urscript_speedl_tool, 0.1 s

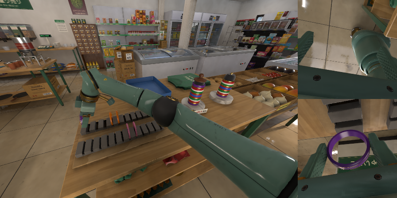R -296 334 336, -44 90 -4, 35 13 -93, 70. L -456 191 64, 1 100 -1, 94 0 34, 110. Base. Head -20 34. Camera 421, 0 56 83, 100 0 0

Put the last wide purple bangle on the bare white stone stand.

speedl(in_tool([0.022, 0.013, -0.215, -0.02, 0.18, -0.12]), a=5) # right
rq_move(115) # right
speedl(in_tool([0.000, 0.000, 0.000, 0.00, 0.00, 0.00]), a=5) # left
rq_move(0) # left
set_base([0.000, 0.000, 0.00])
set_head([0.00, 0.00])
